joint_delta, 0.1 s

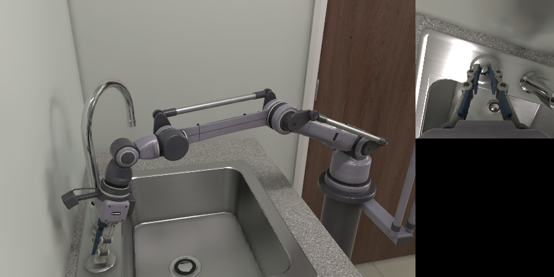R joints -15 64 91 0 70 -1, 724 194 205, 32 9 -94, 27 -96 0, 19. Camera 614 827 765, -19 -88 -43, -98 21 0

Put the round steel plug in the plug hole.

R501475499501500499482
